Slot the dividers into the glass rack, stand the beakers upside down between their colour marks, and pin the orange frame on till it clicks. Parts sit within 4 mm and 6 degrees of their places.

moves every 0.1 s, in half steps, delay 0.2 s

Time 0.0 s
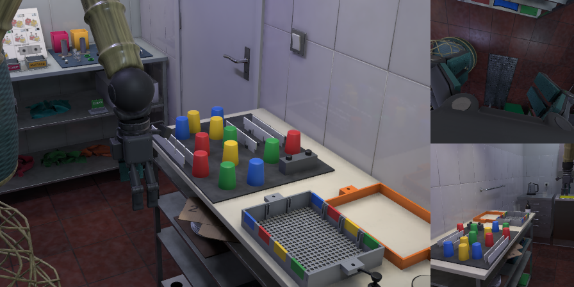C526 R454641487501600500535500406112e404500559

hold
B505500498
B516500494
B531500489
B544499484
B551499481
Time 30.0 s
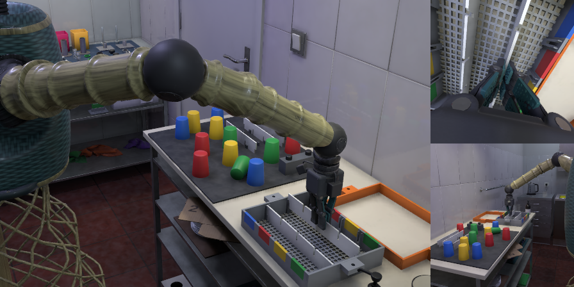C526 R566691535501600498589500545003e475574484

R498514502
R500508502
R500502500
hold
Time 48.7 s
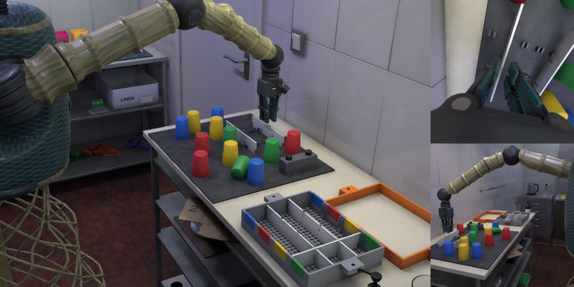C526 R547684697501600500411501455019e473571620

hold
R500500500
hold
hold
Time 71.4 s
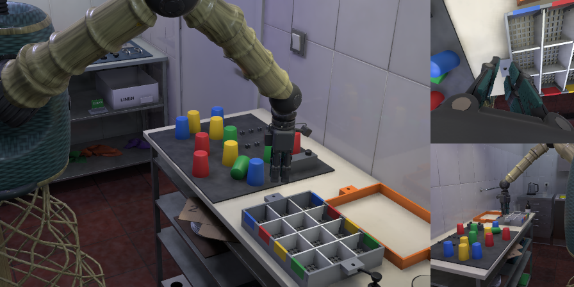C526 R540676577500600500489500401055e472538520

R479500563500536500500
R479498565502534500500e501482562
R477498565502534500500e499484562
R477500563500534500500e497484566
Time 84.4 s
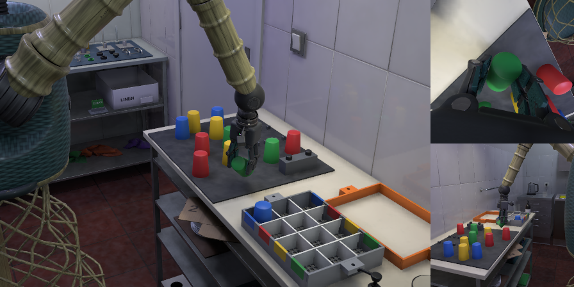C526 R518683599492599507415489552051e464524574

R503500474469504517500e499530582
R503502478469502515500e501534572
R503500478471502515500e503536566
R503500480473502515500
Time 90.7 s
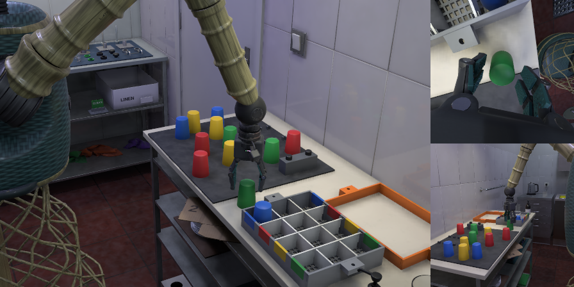C526 R520688579500600500401500514068e467524560

hold
R500506502
R500510502500500500475
R500508502
hold
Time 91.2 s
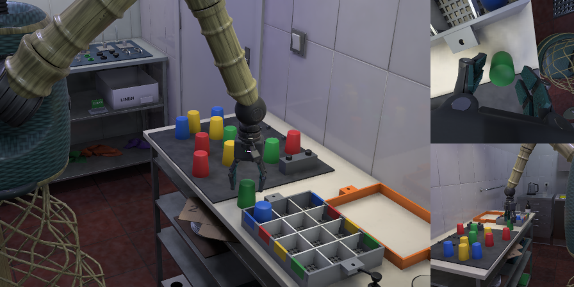C526 R520688580500600500401500514068e467525561

hold
R500498500
R500486500
R500470500e482480489
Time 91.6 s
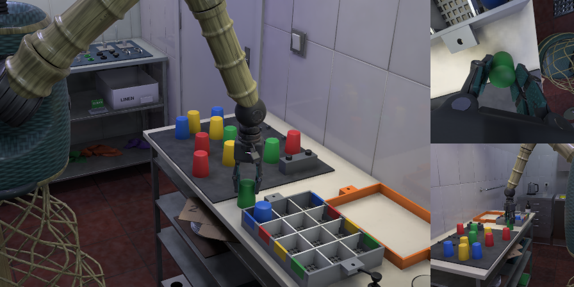C526 R520689580500600500401500514045e467525561

R500446496e469466479
R503426488500498500500e459456472
R513416471500494500500e456454454
R520418451500490500500e459462438
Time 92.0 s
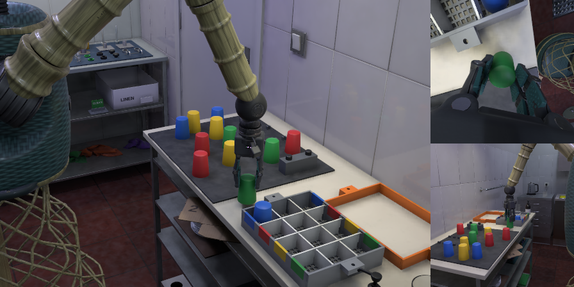C526 R521680579501600500401501514045e461519557

R529432431500484500500e469474423
R536448416500482500500e482490417
R540466408498480500500e492504414
R542480404498480500500
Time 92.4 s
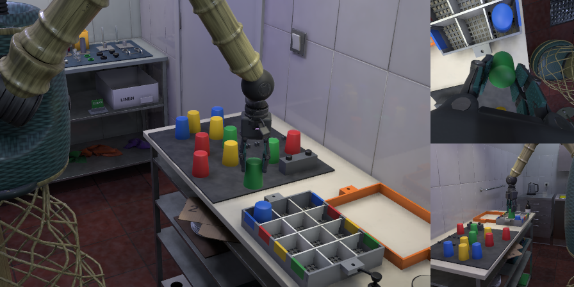C526 R526664567501600501400501504045e454513540

R540492404500480500500
R540496402500478500500
R540498400498478500500e505530422
R542498402498478500500e503532422
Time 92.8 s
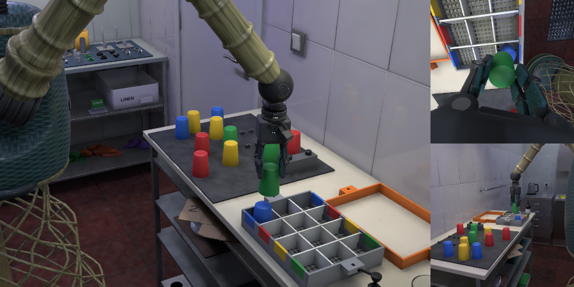C526 R535660545501600501401501489045e454517522

R542500402500480500500e503534426
R540502402500480498500e503536430
R540504404498480498500e503540434
R538510408498480500500
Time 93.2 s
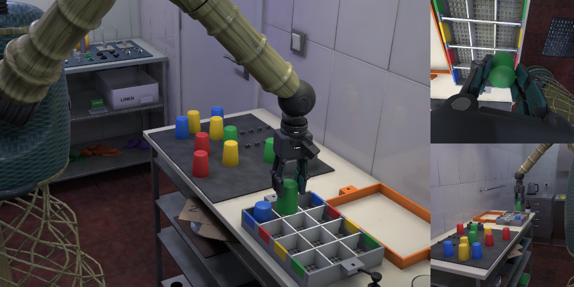C526 R545660520500600501404500470045e455525504

R533522421498482500500
R527532435498486498500
R520542457500490498500
R511544476500494498500e517538479
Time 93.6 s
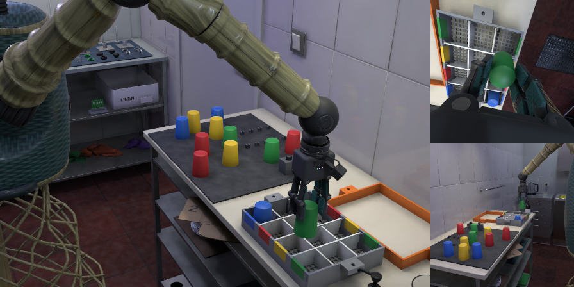C526 R552665502500600500409500458045e457535493

R503536488
R502522496
R498508502
R498500504
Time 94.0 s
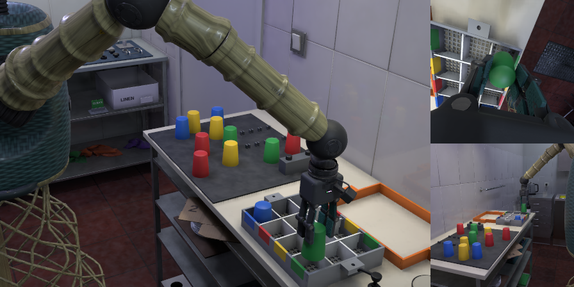C526 R554673498500600500411501455045e460541490

hold
hold
hold
R498498502500498500500
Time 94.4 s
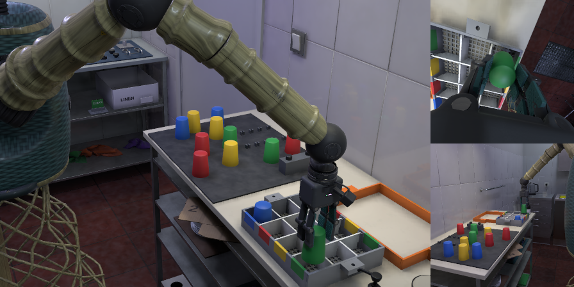C526 R554674498501600500410501455045e460541490

R498506502
R498524502
R500542502
R500554500
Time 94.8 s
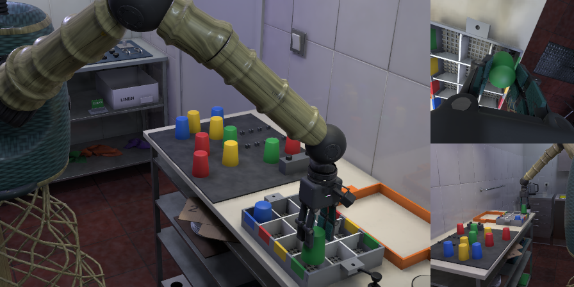C526 R554677498501600500411501455045e461542490

R498550500e520530497
R498536502e514524495
R498520502
R498510502
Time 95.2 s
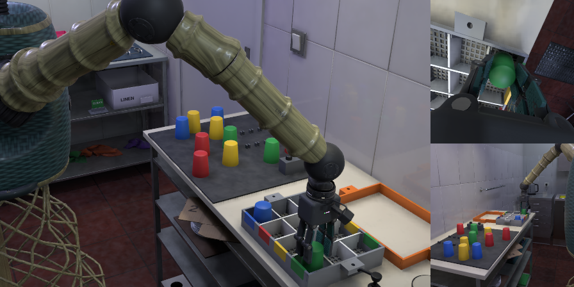C526 R554687498500600500411500455045e465548491

R498504502
hold
R500502500500500500512
hold
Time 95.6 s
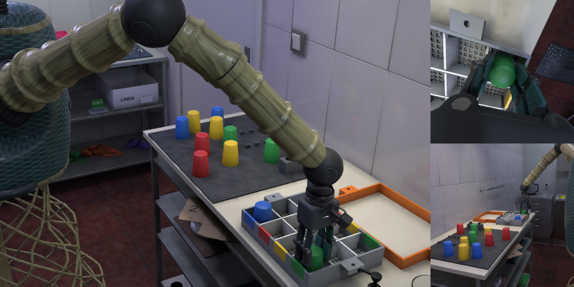C526 R554688498501600500411501455045e466548491

hold
hold
hold
R498498502
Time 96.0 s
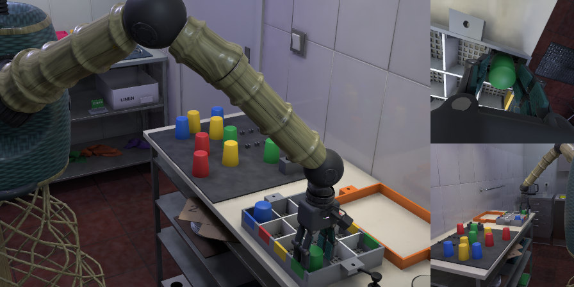C526 R554689498500600500411500455057e466549491

hold
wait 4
R498496502
hold
hold
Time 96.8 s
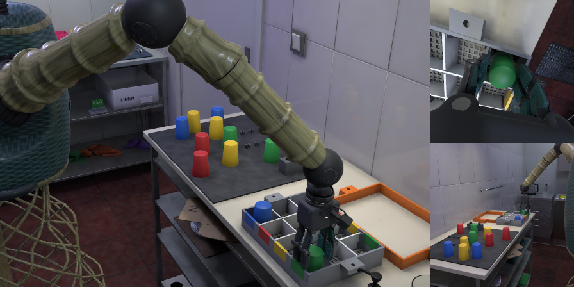C526 R554688498501600500411500455057e466549491

hold
R500474502
R500452504
R497448516
R495456532
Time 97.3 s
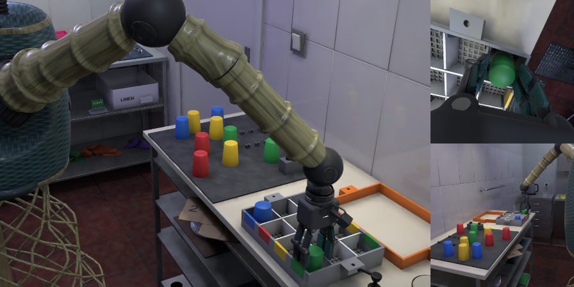C526 R554683498501600500411501455057e464545491

R496470558e499476526
R497480580e508478538
R494490596e514478553
R492496604500500500510e519480561
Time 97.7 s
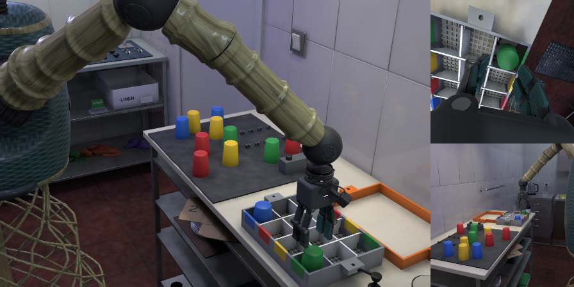C526 R553677507501600500411501455057e463539497

R493498610e519484563
R495498608e519486565
R493500606e517488565
R493500606e517490565
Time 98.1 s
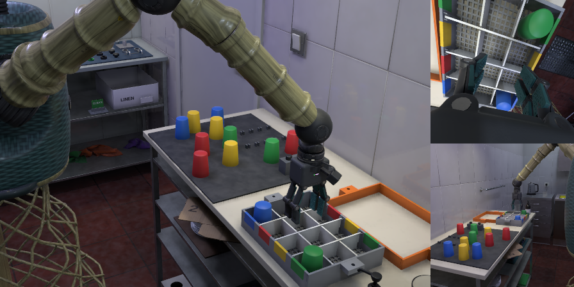C526 R552676533501600500411501455067e468535511

R493498608e515492567
R493498606e515494569
R493500606e513496570
R494500606e513498568
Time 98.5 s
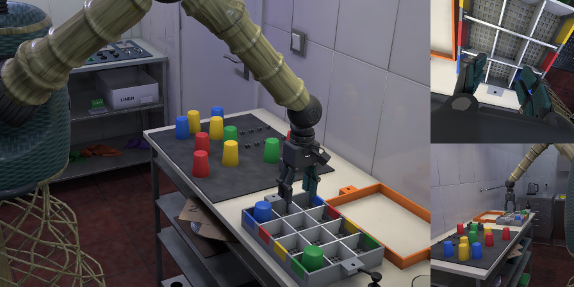C526 R551676554501600500411501455067e471533527

R494500606e511500568
R494500606e509502570
R493500606e507504570
R493498608e507504570
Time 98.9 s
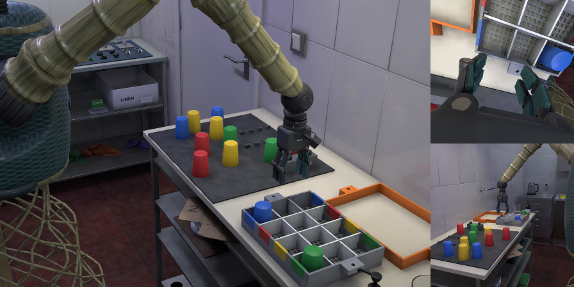C526 R550676577501600500411501455067e474533543

R493498606e505506570
R494500606e505510570
R492502606e503512570
R494500606e501514570
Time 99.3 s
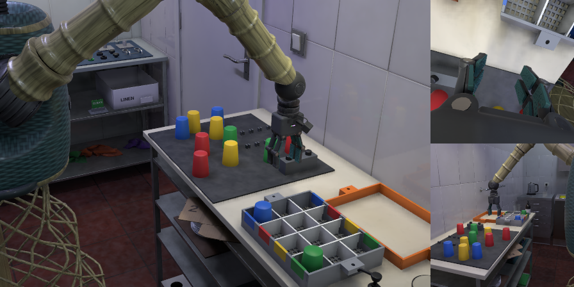C526 R548676601501600500411500455067e475535560

R493500606e501516568
R494498604e499518568
R494498600e499518564
R494502592
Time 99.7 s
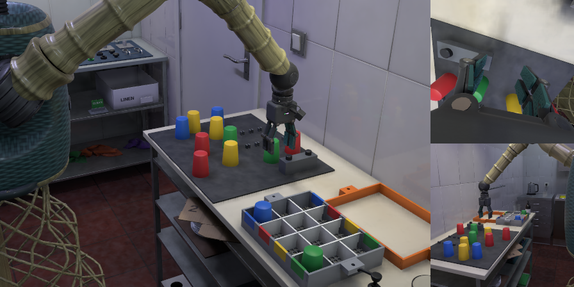C526 R547676625501600500411500455067e475538576

R495500576
R496500558
R498500540
R497500526
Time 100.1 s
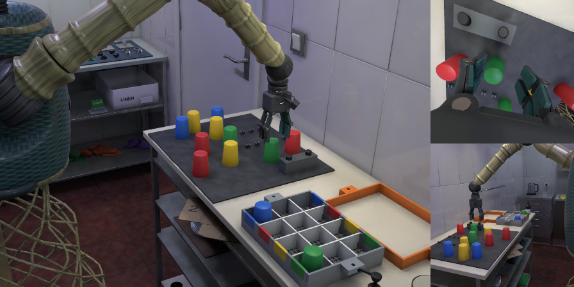C526 R546676644501600500411501455067e474542587

hold
hold
R500498500
hold
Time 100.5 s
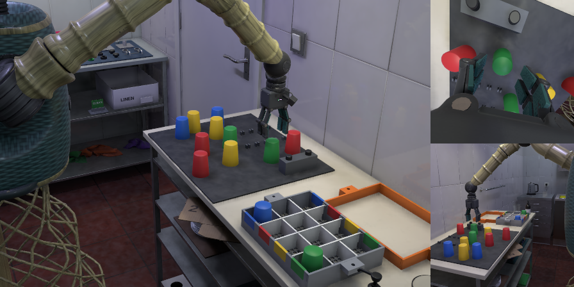C526 R546676649501600500411501455067e474543590

R500502500
R500516498
R500532498
R500542500e516526501
